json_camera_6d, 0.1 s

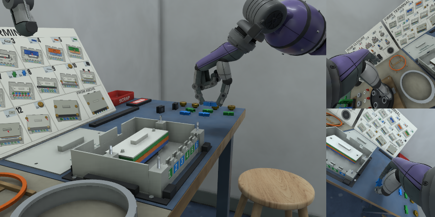R 113 -21 680, 1 97 25, -90 -10 42, 16, tips 15 25 124, 15 68 125, 7 44 63, -10 42 56. L -162 -75 250, 1 97 25, 90 10 -41, 96, tips 15 12 123, 21 -106 124, 4 -106 125, -13 -107 122. Base. Camera 245, -1 -97 -25
{"right": {"position": [0.113, -0.021, 0.680], "rotation": [-0.436, 0.230, -0.870, -0.900, -0.104, 0.424], "gripper": 0.016, "thumb": [0.015, 0.025, 0.124], "index": [0.015, 0.068, 0.125], "middle": [0.007, 0.044, 0.063], "ring": [-0.010, 0.042, 0.056]}, "left": {"position": [-0.162, -0.075, 0.250], "rotation": [0.427, -0.229, 0.875, 0.904, 0.102, -0.415], "gripper": 0.096, "thumb": [0.015, 0.012, 0.123], "index": [0.021, -0.106, 0.124], "middle": [0.004, -0.106, 0.125], "ring": [-0.013, -0.107, 0.122]}, "base": [0.000, 0.000, 0.000]}

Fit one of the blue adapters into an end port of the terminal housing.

{"right": {"position": [0.090, -0.023, 0.627], "rotation": [-0.429, 0.233, -0.873, -0.903, -0.100, 0.418], "gripper": 0.001, "thumb": [0.016, 0.034, 0.122], "index": [0.016, 0.058, 0.123], "middle": [0.007, 0.045, 0.063], "ring": [-0.010, 0.042, 0.056]}, "left": {"position": [-0.162, -0.074, 0.251], "rotation": [0.427, -0.230, 0.874, 0.904, 0.100, -0.415], "gripper": 0.096, "thumb": [0.015, 0.012, 0.123], "index": [0.021, -0.106, 0.124], "middle": [0.004, -0.106, 0.125], "ring": [-0.013, -0.107, 0.122]}, "base": [0.000, 0.000, 0.000]}
